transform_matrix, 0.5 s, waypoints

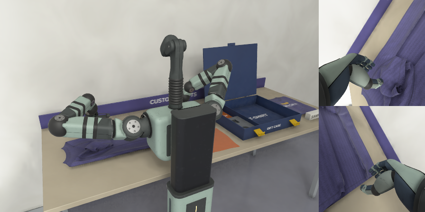R 413 -155 109, 0 2 -100, 91 41 0, 41, tips 13 13 104, 18 66 105, 4 66 105, -10 66 102. L 429 313 132, -1 0 -100, -99 17 1, 40, tips 13 -13 104, 18 -66 105, 3 -66 105, -10 -66 102. Base. Camera -844 491 813, 84 -38 -40, -42 -91 -1
right matrix: -0.409 0.912 -0.003 0.413 0.912 0.409 0.017 -0.155 0.016 0.005 -1.000 0.109; gripper: 0.041; thumb: 0.013 0.013 0.104; index: 0.018 0.066 0.105; middle: 0.004 0.066 0.105; ring: -0.010 0.066 0.102
left matrix: -0.170 -0.985 -0.013 0.429 -0.985 0.170 0.003 0.313 0.000 0.013 -1.000 0.132; gripper: 0.040; thumb: 0.013 -0.013 0.104; index: 0.018 -0.066 0.105; middle: 0.003 -0.066 0.105; ring: -0.010 -0.066 0.102
base: 0.000 0.000 0.000

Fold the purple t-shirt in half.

right matrix: -0.767 0.642 -0.002 0.377 0.641 0.767 0.020 -0.155 0.014 0.014 -1.000 0.109; thumb: 0.013 0.012 0.104; middle: 0.003 0.065 0.105
left matrix: -0.687 -0.727 -0.004 0.515 -0.727 0.687 0.004 0.132 0.000 0.006 -1.000 0.135; gripper: 0.041; thumb: 0.013 -0.012 0.104
